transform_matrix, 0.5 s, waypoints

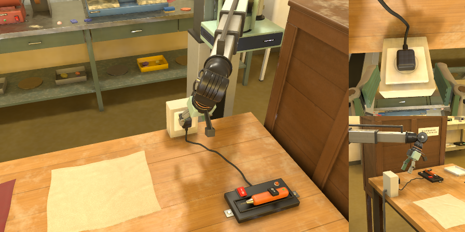R 593 -424 141, -51 -2 -86, 1 -100 2, 69. Camera 1330 -720 750, -76 24 -60, 30 95 -1
matrix: 0.860 0.006 -0.511 0.593 -0.008 -1.000 -0.024 -0.424 -0.511 0.025 -0.859 0.141; gripper: 0.069

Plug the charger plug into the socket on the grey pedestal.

matrix: 0.896 0.032 -0.442 0.641 -0.006 -0.997 -0.083 -0.425 -0.443 0.077 -0.893 0.207; gripper: 0.070
